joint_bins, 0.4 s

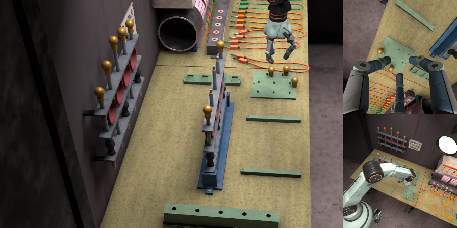R joints 41 31 94 6 49 -44, 392 -348 186, 0 0 -100, 100 -1 0, 46, tips 0 -31 146, 27 16 147, -27 15 146. Torso joints 289. Base. Camera 385 1378 1319, 18 -76 -63, -98 -17 -8

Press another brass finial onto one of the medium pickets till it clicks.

151 148 138 134 101 99 82 128 128 128 128 128 128 128 128 128 128 128 128 128
